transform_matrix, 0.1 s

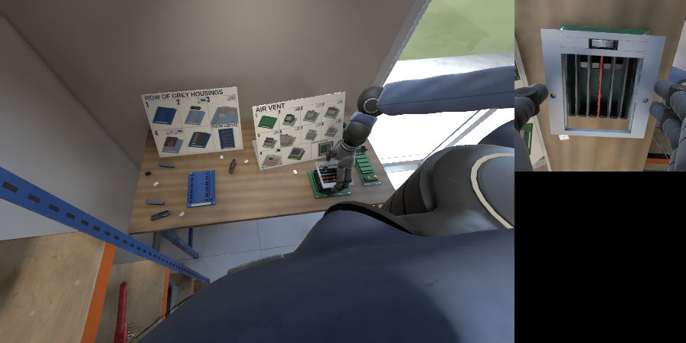R 393 -558 943, 0 0 -100, -94 35 0, 128, tips 0 -76 177, 15 75 179, -15 75 179. Camera 114 -43 1720, 47 -24 -85, -47 -88 0
matrix: -0.353 -0.936 0.005 0.393 -0.936 0.353 0.000 -0.558 -0.002 -0.004 -1.000 0.943; gripper: 0.128; thumb: 0.000 -0.076 0.177; index: 0.015 0.075 0.179; middle: -0.015 0.075 0.179

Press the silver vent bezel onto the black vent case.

matrix: -0.352 -0.936 0.003 0.393 -0.935 0.352 -0.038 -0.557 0.034 -0.016 -0.999 0.936; gripper: 0.113; thumb: 0.000 -0.068 0.178; index: 0.015 0.069 0.180; middle: -0.015 0.069 0.180
